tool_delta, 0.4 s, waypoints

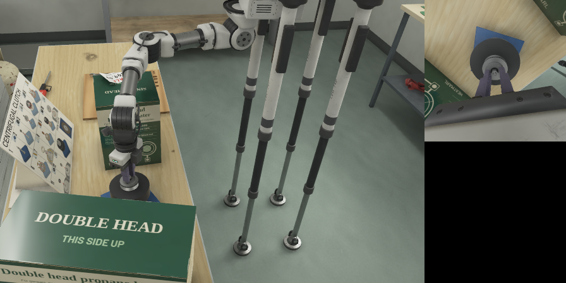R -208 894 887, 0 100 0, 41 0 91, 19. Base. Camera 1035, 4 64 77, 100 -6 0

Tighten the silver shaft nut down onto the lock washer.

R500500500500500400500 B500500500
